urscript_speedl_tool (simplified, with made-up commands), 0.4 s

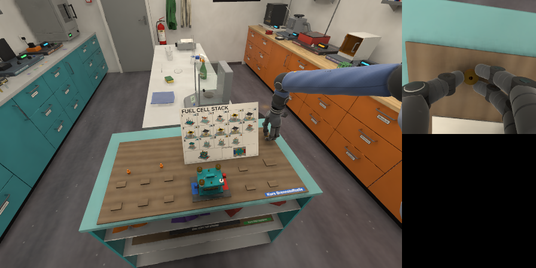R 411 717 771, 1 100 0, 21 0 -98, 15, tips 0 -19 177, 15 19 178, -15 18 178. Base. Head -4 42. Camera 755, 0 67 74, 100 0 0

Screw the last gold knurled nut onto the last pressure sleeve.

speedl(in_tool([-0.036, 0.113, -0.114, 0.00, 0.00, -0.59]), a=5)
rq_move(253)
set_thumb([0.000, 0.000, 0.000])
set_index([0.000, 0.000, 0.000])
set_middle([0.000, 0.000, 0.000])
set_base([0.000, 0.000, 0.000])
set_head([0.00, 0.00])
